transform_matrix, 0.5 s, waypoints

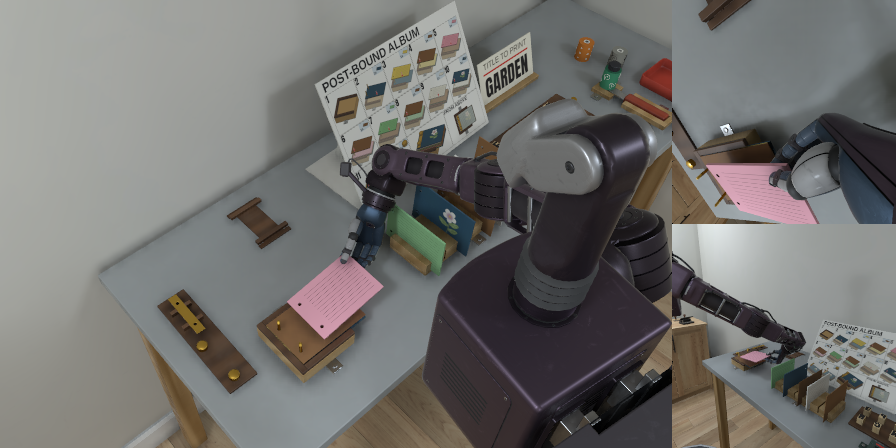R 487 -54 883, -54 83 -13, 17 -4 -98, 0, tips 12 34 104, 18 46 105, 2 45 104, -11 43 102, -23 43 92. Base. Camera -155 359 1895, 55 -34 -77, -53 -85 0
matrix: 0.825 0.171 -0.539 0.487 0.553 -0.042 0.832 -0.054 0.119 -0.984 -0.129 0.883; gripper: 0.000; thumb: 0.012 0.034 0.104; index: 0.018 0.046 0.105; middle: 0.002 0.045 0.104; ring: -0.011 0.043 0.102; little: -0.023 0.043 0.092
base: 0.000 0.000 0.000

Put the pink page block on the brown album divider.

matrix: 0.834 0.102 -0.542 0.484 0.546 -0.014 0.838 -0.025 0.078 -0.995 -0.067 0.892; thumb: 0.009 0.061 0.089; index: 0.016 0.028 0.097; middle: 0.004 0.038 0.101; ring: -0.010 0.038 0.100
